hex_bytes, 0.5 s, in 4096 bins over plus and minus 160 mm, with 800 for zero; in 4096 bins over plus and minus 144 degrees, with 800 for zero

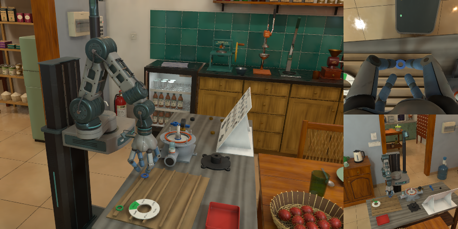R -96 645 1119, 1 100 0, 89 -1 46, 38, tips 0 -29 156, 29 0 156, 0 28 156, -28 0 156. Base. Camera 705, 1 34 94, 100 -3 0

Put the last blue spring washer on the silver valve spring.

8027F798A806803800B8A8007B382385F80082A80088182B79080082B800800800
